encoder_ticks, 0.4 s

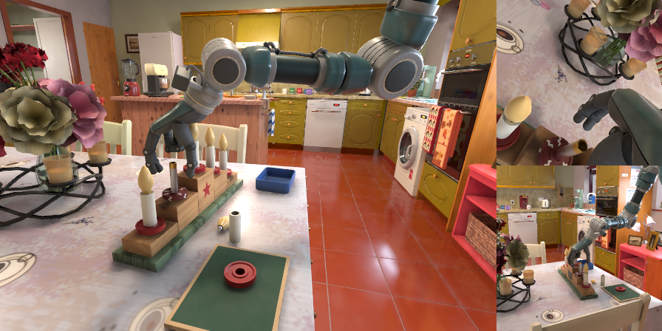R joints 6 22 -21 95 1 -62 38, 521 -184 134, 0 0 -100, 98 -20 0, 62, tips 15 8 124, 24 86 126, 6 85 125, -10 40 66, -21 39 60. Torso joints 915. Base. Camera 314 284 297, 12 -95 -30, -99 -13 2
2121,2303,1804,3131,2064,1340,2482,62,15,8,124,24,86,126,6,85,125,-10,40,66,-21,39,60,915,0,0,2048

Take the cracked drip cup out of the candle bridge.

2119,2282,1797,3047,2038,1418,2491,49,15,15,124,24,78,126,6,77,125,-10,40,66,-21,39,60,915,0,0,2048
